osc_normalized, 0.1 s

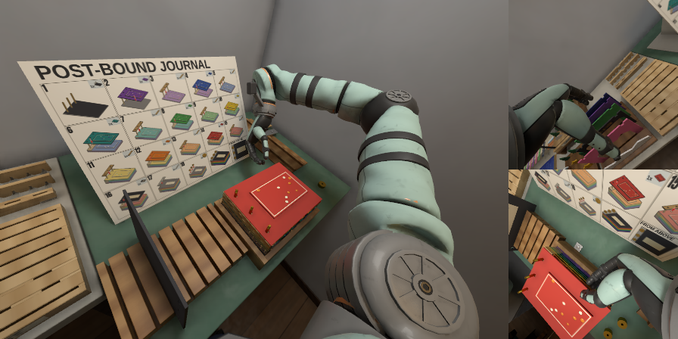R 423 -372 111, -90 33 -29, 36 21 -91, 13, tips 13 27 104, 16 53 105, 4 52 105. L 431 270 233, 0 0 -100, -100 0 0, 81, tips 13 10 103, 18 -89 104, 3 -90 105. Base. Head -44 32. Camera 222 -63 413, 41 -59 -69, -66 -72 22

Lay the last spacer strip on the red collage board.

[0.010, -0.003, 0.001, 0.002, -0.019, 0.000, 0.57, 0.002, -0.021, 0.006, -0.002, 0.020, 0.000, 0.002, 0.017, 0.006, 0.000, 0.000, 0.000, 0.000, 0.000, 0.000, -1.00, 0.000, 0.000, 0.000, 0.000, 0.000, 0.000, 0.000, 0.000, 0.000, 0.000, 0.000, 0.000, 0.000, 0.000]
